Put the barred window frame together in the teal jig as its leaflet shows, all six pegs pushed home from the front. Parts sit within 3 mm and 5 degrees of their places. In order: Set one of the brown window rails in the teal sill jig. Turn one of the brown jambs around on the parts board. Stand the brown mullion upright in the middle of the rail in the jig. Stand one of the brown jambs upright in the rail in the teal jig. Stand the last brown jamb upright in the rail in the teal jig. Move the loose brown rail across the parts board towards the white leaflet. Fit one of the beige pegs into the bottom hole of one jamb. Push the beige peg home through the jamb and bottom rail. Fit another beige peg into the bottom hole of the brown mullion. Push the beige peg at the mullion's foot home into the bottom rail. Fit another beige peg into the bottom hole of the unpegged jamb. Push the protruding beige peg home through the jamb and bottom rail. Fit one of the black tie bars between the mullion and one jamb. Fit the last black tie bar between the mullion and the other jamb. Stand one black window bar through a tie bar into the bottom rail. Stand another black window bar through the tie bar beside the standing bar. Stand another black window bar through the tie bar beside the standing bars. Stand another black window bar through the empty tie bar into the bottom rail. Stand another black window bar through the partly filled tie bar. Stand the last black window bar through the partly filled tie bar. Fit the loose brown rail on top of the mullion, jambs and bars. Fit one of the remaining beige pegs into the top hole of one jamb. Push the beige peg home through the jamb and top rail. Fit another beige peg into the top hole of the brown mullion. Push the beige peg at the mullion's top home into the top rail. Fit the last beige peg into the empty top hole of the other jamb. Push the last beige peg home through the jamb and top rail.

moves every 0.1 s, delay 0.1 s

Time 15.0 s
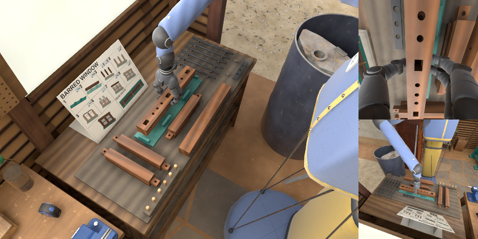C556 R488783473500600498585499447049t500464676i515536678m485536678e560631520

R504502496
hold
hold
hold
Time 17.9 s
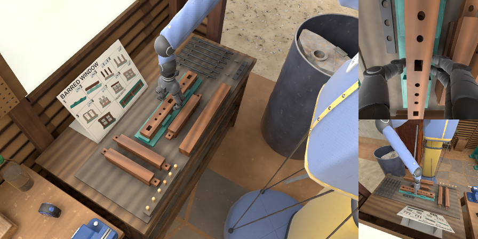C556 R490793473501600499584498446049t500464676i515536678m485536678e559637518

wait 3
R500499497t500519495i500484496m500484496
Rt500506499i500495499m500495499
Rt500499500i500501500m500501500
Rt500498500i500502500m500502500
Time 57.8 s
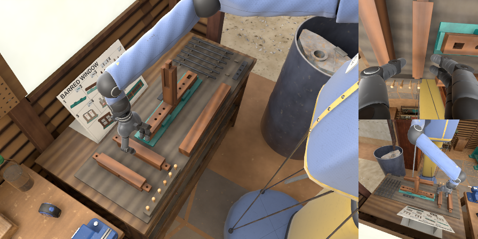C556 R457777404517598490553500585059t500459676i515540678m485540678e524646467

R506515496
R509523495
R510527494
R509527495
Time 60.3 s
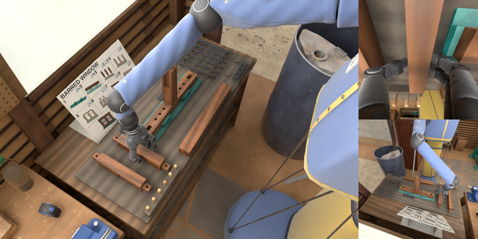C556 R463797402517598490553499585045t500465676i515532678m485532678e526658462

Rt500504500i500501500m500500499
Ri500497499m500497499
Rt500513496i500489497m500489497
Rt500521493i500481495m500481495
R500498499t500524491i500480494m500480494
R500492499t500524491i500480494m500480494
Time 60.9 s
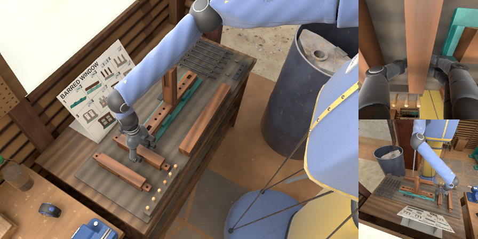C556 R463797402518598490553499585038t500469676i515529678m485529678e526658462

R500482499
R500472501502498504500
R500465503506496511500
R500465506509493516500
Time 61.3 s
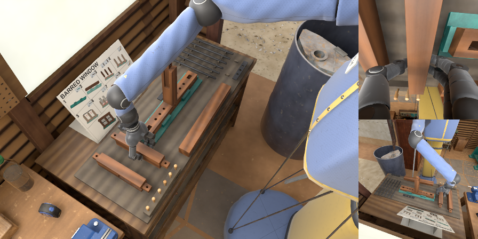C556 R462789402513599492551500586038t500469676i515529678m485529678e526654466

R500475507512491521500
R498484508513491524500
R497485510512491525500
R496481511509492526500
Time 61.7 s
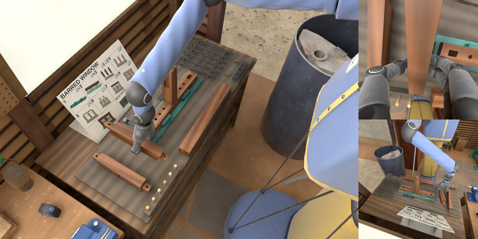C556 R460779406481598509540499592038t500469676i515529678m485529678e528643477

R496477513506493528500
R497475515504494529500
R500473517503497529500e518487531
R505473518505501527500e512490520
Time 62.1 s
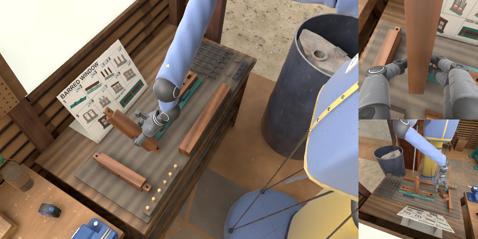C556 R457769413442580514530505595038t500469676i515529678m485529678e533637489

R512474519509506526500
R517476518512510525500
R521479517513513524500
R522482516514514521500
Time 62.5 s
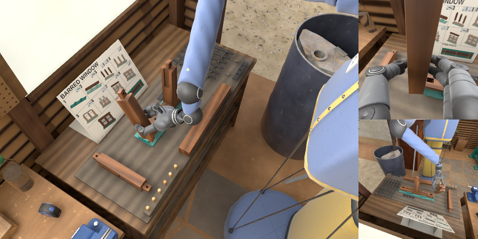C556 R462757422419551530537504593038t500469676i515529678m485529678e537637494

R521487514513512518500
R517494511510510515500e500526487
R510503505507507511500
R505507502505504506500
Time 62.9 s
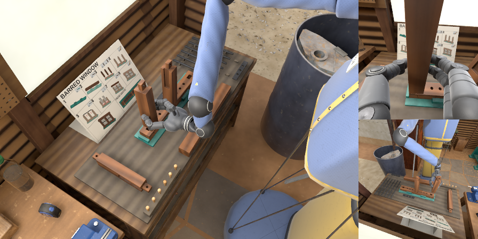C556 R471752429417525550551501586038t500469676i515529678m485529678e541653492

R503504499
R501500500
hold
hold
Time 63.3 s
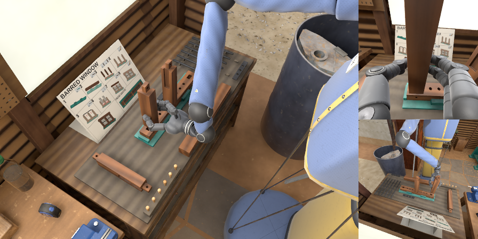C556 R471754429417521552553500585038t500469676i515529678m485529678e540657489

hold
hold
hold
R495500503
R489503507501501500500
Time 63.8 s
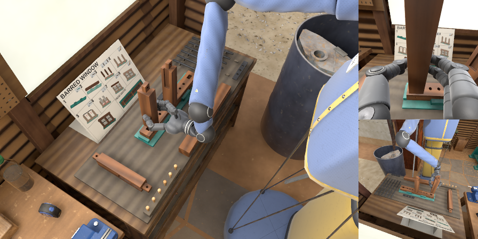C556 R471754429417521552553500585038t500469676i515529678m485529678e540657489

R489506506
R494507503
R498503500
hold
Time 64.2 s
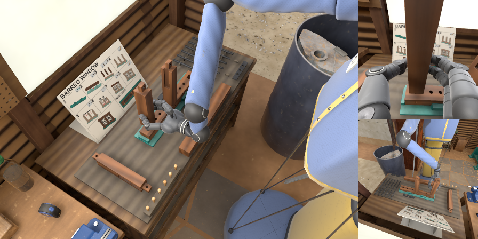C556 R467757432418520553554499584038t500469676i515529678m485529678e539656488

hold
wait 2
R500499499
R500500498
R501501498
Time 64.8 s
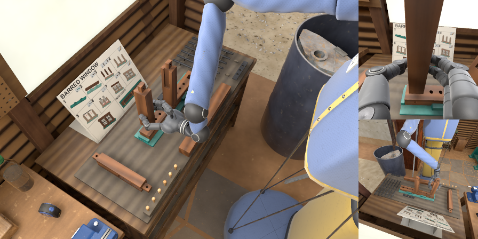C556 R467757432418520553554500584038t500469676i515529678m485529678e539656487

R501503498
R501503499
R501503499
R501503499
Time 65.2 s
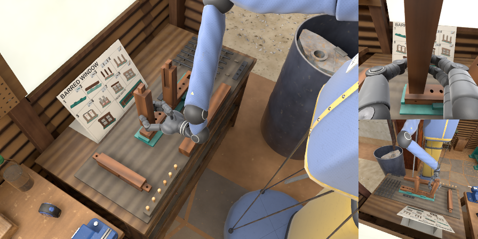C556 R467759432418520553554499584038t500469676i515529678m485529678e538657486

R500503499
R500503499
R501503499
R501504498
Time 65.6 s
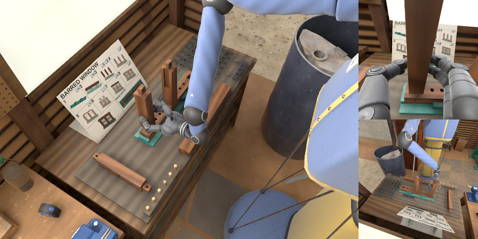C556 R467761432418520553554499584038t500469676i515529678m485529678e538658485

R501504498
R501503498
R501503499
R501503499
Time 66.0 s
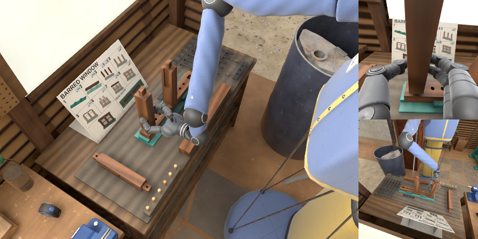C556 R467764432418520553554499584038t500469676i515529678m485529678e537659484

R501503499
R500503498
R500503498
R501503499
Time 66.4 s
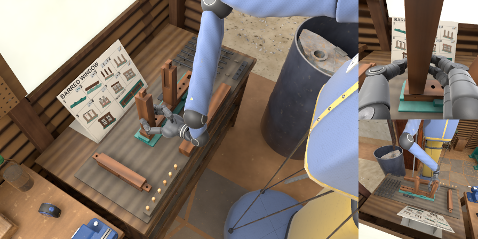C556 R467766432418520553554499584038t500469676i515529678m485529678e537660482

R501503499
hold
R500498499
hold
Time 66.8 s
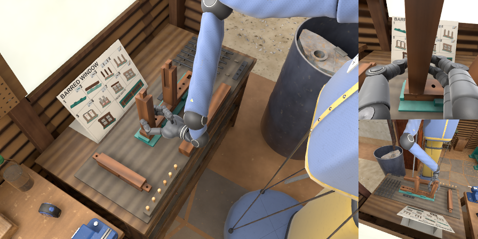C556 R467767432417520553554500584038t500469676i515529678m485529678e537660482

hold
hold
hold
hold
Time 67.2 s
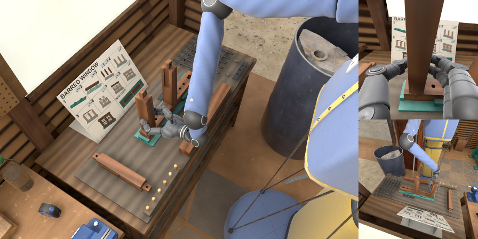C556 R467767432418520553554500584038t500469676i515529678m485529678e537660482

R501498499
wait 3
Rt500517495i500485496m500486497
Rt500505499i500496499m500496499
Rt500499500i500501500m500501500
R500499499t500498500i500502500m500502500
Rt500497500i500503500m500503500
Rt500496500i500505500m500505500
Rt500491500i500509500m500508500
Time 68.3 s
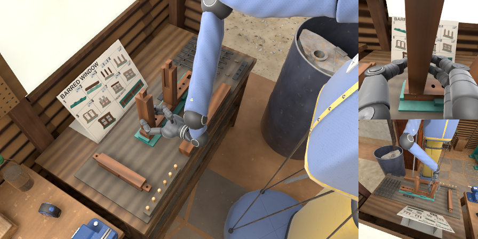C556 R467767432418520553554500584044t500466676i515532678m485532678e537660482

Rt500494500i500507500
Rt500496500
Rm500502500
R503498497
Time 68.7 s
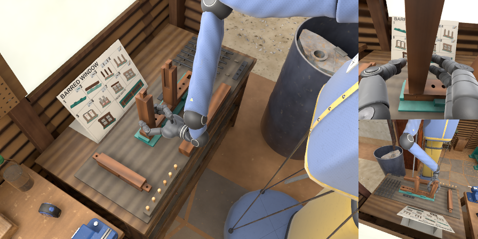C556 R467767432418520553554500584058t500459676i515540678m485539678e537660482

R511496492
R520494486
R528493480
R529494473500500499500
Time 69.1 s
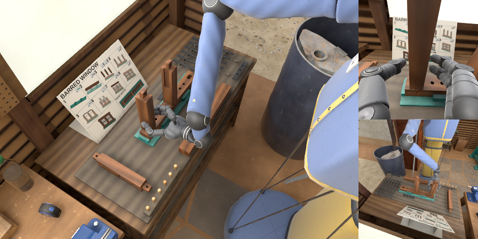C556 R472766429418521553554500584059t500459676i515540678m485540678e539662483

R511501465497500495500
R489510459493499492500
R473515455492499490500
R465518451493499489500
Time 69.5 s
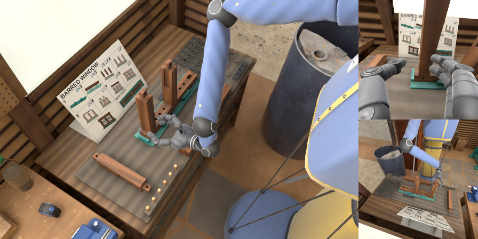C556 R476767415419529551554500584059t500459676i515540678m485540678e543672482

R465518448493499489500
R467516445493499490500
R471514443494499491500
R474513444495499492500
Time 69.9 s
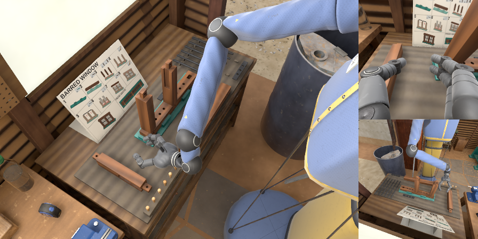C556 R461775394426547548554500584059t500459676i515540678m485540678e544686468

R475515455496499494500e493513461
R476516470497499496500
R480514488
R485510500
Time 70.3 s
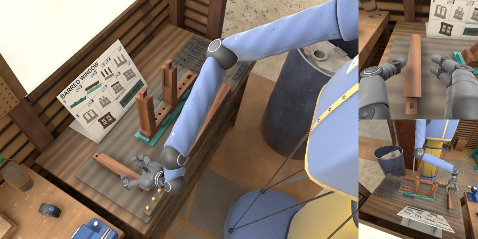C556 R450783375431556545555499584059t500459676i515540678m485540678e542694451

R492505503
hold
hold
hold
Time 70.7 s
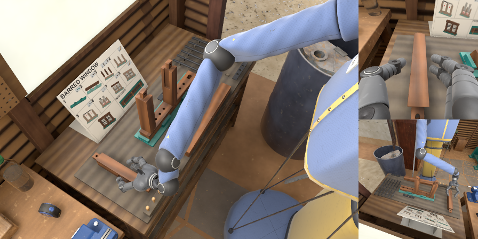C556 R446786376431557544554500584059t500459676i515540678m485540678e540692449

hold
hold
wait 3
R494508504
R487516510
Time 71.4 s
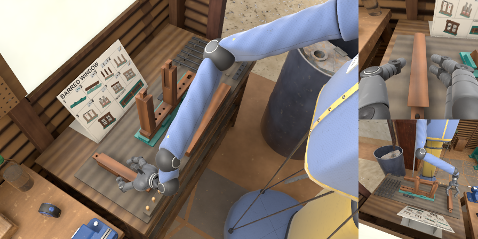C556 R446786376431557544554500584059t500459676i515540678m485540678e540692449

R482519513
R480519513
R482515511500499500500
R487510509
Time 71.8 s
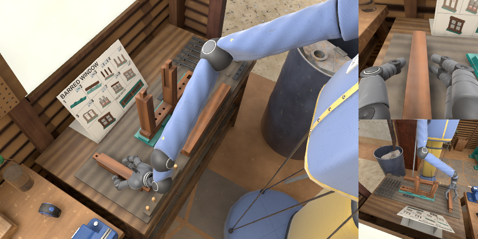C556 R439794381431556545554500584059t500459676i515540678m485540678e536688445

R493504504
R498500500
hold
hold
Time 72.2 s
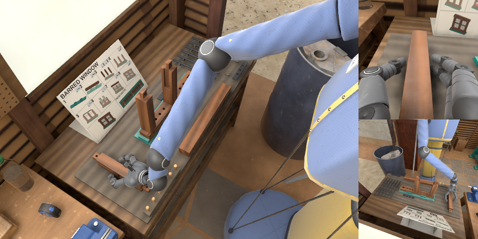C556 R435797384430557544553500585059t500459676i515540678m485540678e535686444

Rt500504500i500496500m500496500
Ri500495500m500495500
Rt500504500i500495500m500495500
Rt500504500i500495500m500495500
Rt500504500i500495500m500495500
